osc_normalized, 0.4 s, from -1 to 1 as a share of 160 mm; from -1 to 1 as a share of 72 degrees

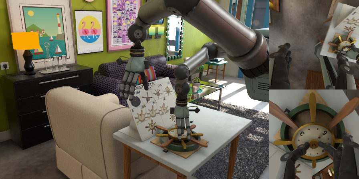R 425 64 70, -3 2 -100, -70 72 3, 21, tips 0 -21 144, 23 82 144, 0 18 146, -23 79 145. L 478 365 351, 0 0 -100, 9 -100 0, 126, tips 0 76 145, 23 -74 147, 0 -74 147, -23 -74 147. Base. Camera -108 1091 640, 61 -74 -29, -77 -64 1

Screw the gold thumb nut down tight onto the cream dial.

[0.001, -0.002, -0.003, -0.004, -0.001, -0.657, 0.90, 0.000, 0.000, 0.000, 0.000, 0.000, 0.000, 0.000, 0.000, 0.000, 0.000, 0.000, 0.000, 0.000, 0.000, 0.000, 0.000, 0.000, 0.000, -1.00, 0.000, 0.000, 0.000, 0.000, 0.000, 0.000, 0.000, 0.000, 0.000, 0.000, 0.000, 0.000, 0.000, 0.000, 0.000]
